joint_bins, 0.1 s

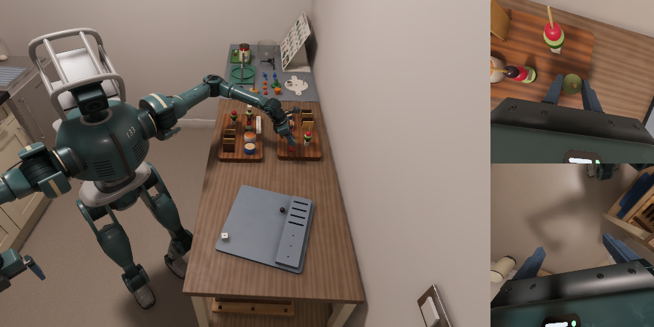R joints 145 87 -122 115 103 -110 29, 333 -417 233, 0 0 -100, 0 100 0, 110. L joints 103 107 -106 92 -110 61 34, 343 696 93, 36 35 -87, 69 -73 -1, 36. Torso joints 389. Base. Camera 976 -233 1011, -51 50 -70, 70 72 0

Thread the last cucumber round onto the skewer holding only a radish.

128 128 128 128 128 128 128 255 126 128 125 128 127 124 130 77 128 128 128 128
